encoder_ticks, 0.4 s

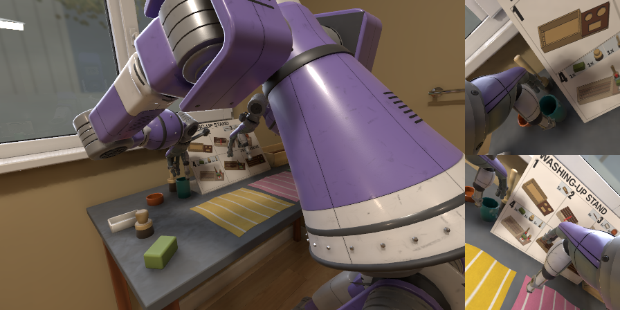R joints 38 38 -14 133 25 -94 34, 450 -213 132, 0 0 -100, 100 -1 0, 96, tips 16 -12 123, 23 106 124, 6 106 126, -10 40 66. L joints 91 21 -82 94 31 -79 74, 562 -3 89, 0 0 -100, -100 1 0, 72, tips 15 -3 124, 24 -90 126, 6 -90 125, -10 -40 66. Torso joints 421. Base. Camera -208 392 329, 74 -64 -21, -66 -74 -8
2484,2475,1886,3556,2332,973,2435,96,16,-12,123,23,106,124,6,106,126,-10,40,66,3083,2286,1119,3117,2396,1152,2893,72,15,-3,124,24,-90,126,6,-90,125,-10,-40,66,421,0,0,2048

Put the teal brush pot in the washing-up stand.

2484,2475,1886,3555,2332,973,2435,96,16,-12,123,23,106,124,6,107,126,-10,40,67,3079,2286,1118,3115,2392,1156,2894,72,15,-3,124,24,-91,126,6,-91,125,-10,-40,66,421,0,0,2048
